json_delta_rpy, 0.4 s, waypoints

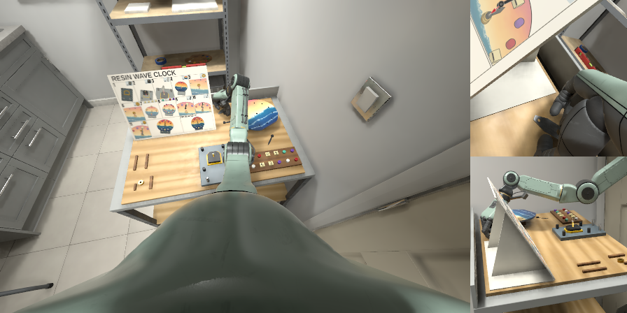R 822 45 10, 0 0 -100, 74 67 0, 20, tips 22 28 129, 23 83 130, 8 52 88, -14 48 78. Base. Camera 98 -3 666, 53 -2 -85, -4 -100 0

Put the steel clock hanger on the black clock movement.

{"arm": {"position": {"x": 10.9, "y": -8.9, "z": 21.3}, "grip": 0.08, "thumb": {"thumb_x": 1.0, "thumb_y": 7.8, "thumb_z": -2.1}, "index": {"index_x": 1.0, "index_y": -6.1, "index_z": -0.9}, "middle": {"middle_x": 0.0, "middle_y": 0.1, "middle_z": -2.3}, "ring": {"ring_x": 0.0, "ring_y": -0.1, "ring_z": -2.8}}}
